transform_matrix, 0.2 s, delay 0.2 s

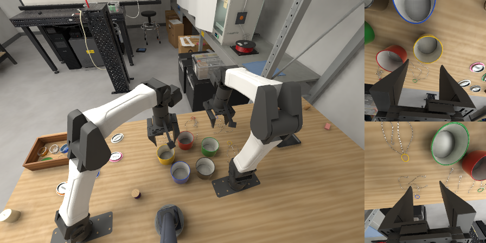R 296 -314 109, 5 1 -100, -2 100 1, 65. L 267 -47 109, 2 1 -100, 8 100 1, 75. Camera -85 -21 643, 63 -18 -75, -27 -96 0
right matrix: -0.998 -0.022 0.055 0.296 -0.021 1.000 0.012 -0.314 -0.055 0.011 -0.998 0.109; gripper: 0.065
left matrix: -0.997 0.077 0.016 0.267 0.077 0.997 0.008 -0.047 -0.015 0.009 -1.000 0.109; gripper: 0.075

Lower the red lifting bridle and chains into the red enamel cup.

right matrix: -0.999 0.010 0.045 0.376 0.010 1.000 0.006 -0.280 -0.045 0.006 -0.999 0.095; gripper: 0.049
left matrix: -1.000 -0.011 0.015 0.297 -0.011 1.000 0.009 -0.027 -0.015 0.009 -1.000 0.109
